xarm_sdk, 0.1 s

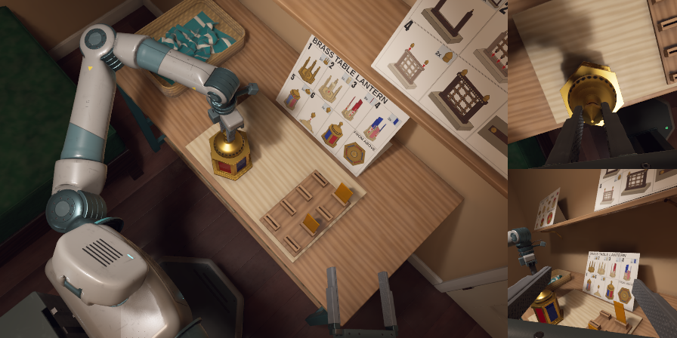R 470 -319 1198, 66 74 -7, 68 -64 -36, 128. L 529 224 1035, 0 0 -100, -17 -99 0, 28. Base. Camera 212 -248 2166, 25 27 -93, 75 -67 0
right.set_servo_cartesian([470.5, -319.3, 1197.8, -101.1, -68.2, -31.4])
right.set_gripper_position(850)
left.set_servo_cartesian([529.4, 223.9, 1035.5, 179.9, 0.2, -9.9])
left.set_gripper_position(188)
base.move(0.0, 0.0, 0.0)

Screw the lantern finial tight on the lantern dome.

right.set_servo_cartesian([470.2, -319.4, 1197.8, -101.1, -68.3, -31.4])
left.set_servo_cartesian([529.2, 223.4, 1035.7, 179.9, 0.3, -40.9])
left.set_gripper_position(149)
base.move(0.0, -0.1, 0.0)
